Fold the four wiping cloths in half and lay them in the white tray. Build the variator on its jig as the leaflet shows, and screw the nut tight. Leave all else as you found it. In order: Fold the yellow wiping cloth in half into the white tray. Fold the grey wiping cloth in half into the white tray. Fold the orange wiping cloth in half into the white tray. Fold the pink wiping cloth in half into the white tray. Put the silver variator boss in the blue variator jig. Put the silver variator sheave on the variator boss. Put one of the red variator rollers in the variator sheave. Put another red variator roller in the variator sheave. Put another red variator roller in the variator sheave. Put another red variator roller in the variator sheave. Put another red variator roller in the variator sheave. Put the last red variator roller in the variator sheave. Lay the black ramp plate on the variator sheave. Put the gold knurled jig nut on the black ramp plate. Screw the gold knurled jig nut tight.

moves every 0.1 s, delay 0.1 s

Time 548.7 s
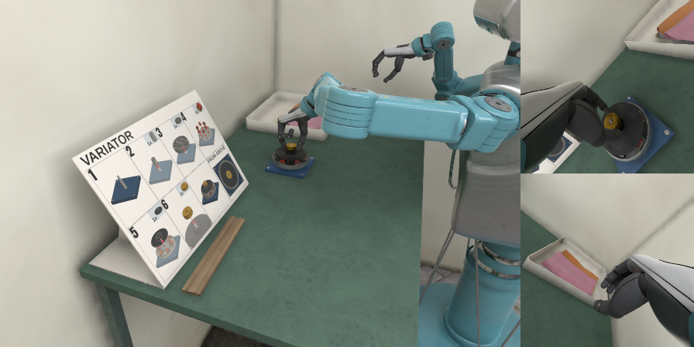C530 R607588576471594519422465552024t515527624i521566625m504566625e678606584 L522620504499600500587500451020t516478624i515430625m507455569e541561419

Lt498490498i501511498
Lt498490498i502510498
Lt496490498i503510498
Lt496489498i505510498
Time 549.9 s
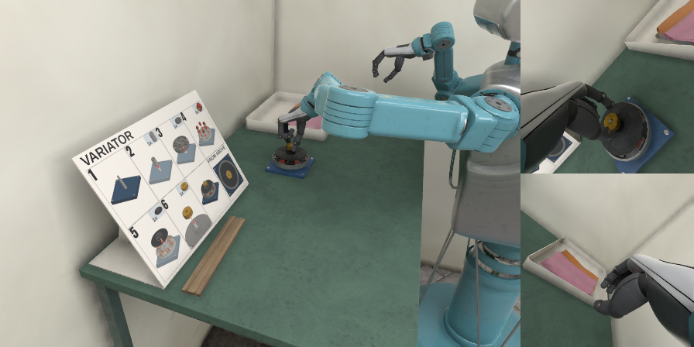C530 R607588576471594519422465552024t515527624i521566625m504566625e678606584 L522620504499600500587500451006t499469624i531440626m507455569e541561419

Lt499504500i500495500
Lt508508500i493492500
Lt516509500i485491500
Lt519507500i483494500
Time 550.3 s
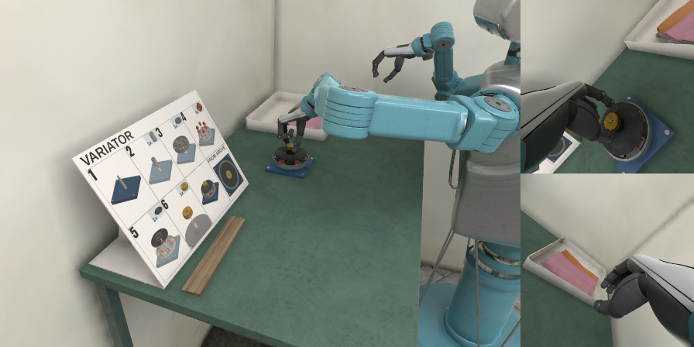C530 R607588576471594519422465552024t515527624i521566625m504566625e678606584 L522620504499600500587500451015t501474625i529433626m507455569e541561419

Lt513502499i488499499
Lt507495499i495506499
Lt502489498i500511498
Lt500488498i501512498
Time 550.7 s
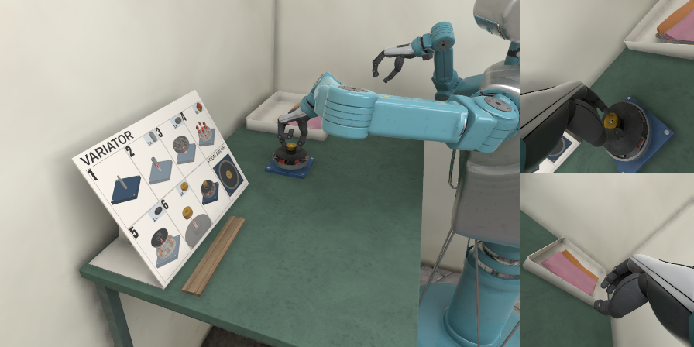C530 R607588576471594519422465552024t515527624i521566625m504566625e678606584 L522620504499600500587500451018t517477624i515432625m507455569e541561419

Lt497490498
Li503510498
Lt495490498i504510498
Lt495489498i506511497
Lt493487498i506511497
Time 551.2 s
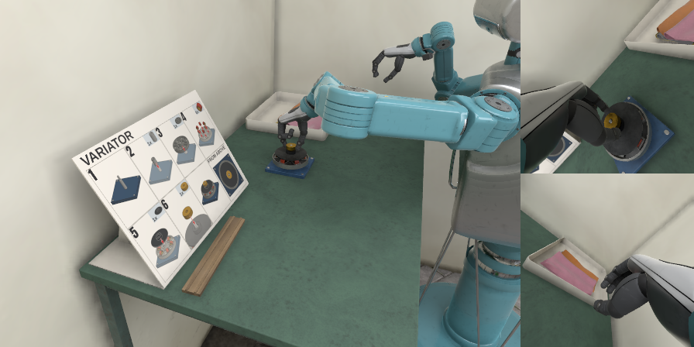C530 R607588576471594519422465552024t515527624i521566625m504566625e678606584 L522620504499600500587501451016t513475624i518434626m507455569e541561419

Lt494486498i506512497
Lt495485499i504513498
Lt497485499i502513498
hold
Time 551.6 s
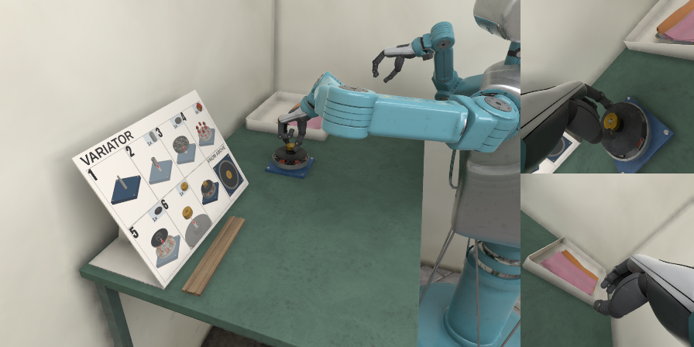C530 R607588576471594519422465552024t515527624i521566625m504566625e678606584 L522620504499600500587500451010t503471624i528438626m507455569e541561419

Lt495498500i504501500
Lt495501500i504498500
Lt497503500i503496500
Lt504507500i496493500
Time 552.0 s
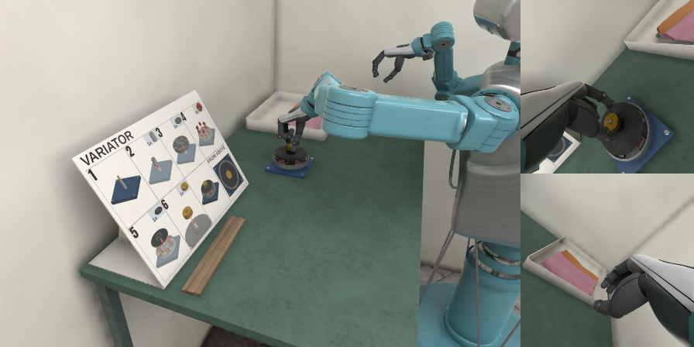C530 R607588576471594519422465552024t515527624i521566625m504566625e678606584 L522620504499600500587500451007t497470625i533439626m507455569e541561419

Lt513509500i488491500
Lt519509500i483492500
Lt516504499i486496499
Lt509498499i492503499
